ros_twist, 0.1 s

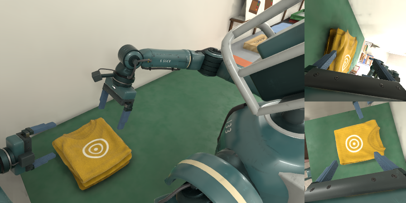R 462 188 181, 7 42 -90, 100 0 7, 110. L 538 378 126, 24 -91 -33, 8 -33 94, 110. Base. Camera -24 410 638, 61 -50 -62, -65 -76 -1

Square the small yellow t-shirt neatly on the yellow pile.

right_twist: {linear: {x: 0.000, y: 0.000, z: 0.000}, angular: {x: 0.00, y: 0.00, z: 0.00}}
right_gripper: {position: 0.110}
left_twist: {linear: {x: 0.000, y: -0.024, z: -0.012}, angular: {x: 0.00, y: 0.00, z: 0.00}}
left_gripper: {position: 0.110}
cmd_vel: {linear: {x: 0.000, y: 0.000}, angular: {z: 0.00}}
